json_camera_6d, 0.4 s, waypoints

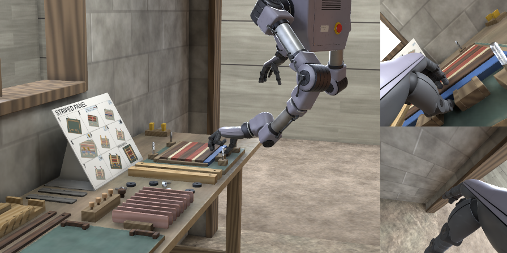R 403 -226 2907, -1 98 20, -67 -15 72, 96, tips 15 -12 123, 26 105 124, 5 106 125, -16 106 122, -40 102 103. L 110 95 2289, -47 83 29, 83 53 -19, 31, tips 15 -23 125, 22 -69 125, 5 -70 125, -11 -40 63, -27 -38 57. Base. Camera 597, 1 -98 -20
{"right": {"position": [0.403, -0.226, 2.907], "rotation": [-0.739, 0.131, -0.661, -0.674, -0.153, 0.723], "gripper": 0.096, "thumb": [0.015, -0.012, 0.123], "index": [0.026, 0.105, 0.124], "middle": [0.005, 0.106, 0.125], "ring": [-0.016, 0.106, 0.122], "little": [-0.040, 0.102, 0.103]}, "left": {"position": [0.110, 0.095, 2.289], "rotation": [0.310, -0.148, 0.939, 0.825, 0.533, -0.189], "gripper": 0.031, "thumb": [0.015, -0.023, 0.125], "index": [0.022, -0.069, 0.125], "middle": [0.005, -0.070, 0.125], "ring": [-0.011, -0.040, 0.063], "little": [-0.027, -0.038, 0.057]}, "base": [0.000, 0.000, 0.000]}

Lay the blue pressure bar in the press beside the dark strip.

{"right": {"position": [0.403, -0.226, 2.907], "rotation": [-0.739, 0.131, -0.661, -0.674, -0.153, 0.723], "gripper": 0.096, "thumb": [0.015, -0.012, 0.123], "index": [0.026, 0.105, 0.124], "middle": [0.005, 0.106, 0.125], "ring": [-0.016, 0.106, 0.122], "little": [-0.040, 0.102, 0.103]}, "left": {"position": [0.103, 0.093, 2.291], "rotation": [0.310, -0.148, 0.939, 0.825, 0.533, -0.189], "gripper": 0.032, "thumb": [0.015, -0.024, 0.124], "index": [0.023, -0.070, 0.125], "middle": [0.005, -0.070, 0.125], "ring": [-0.012, -0.040, 0.065], "little": [-0.027, -0.038, 0.060]}, "base": [-0.001, 0.000, 0.000]}
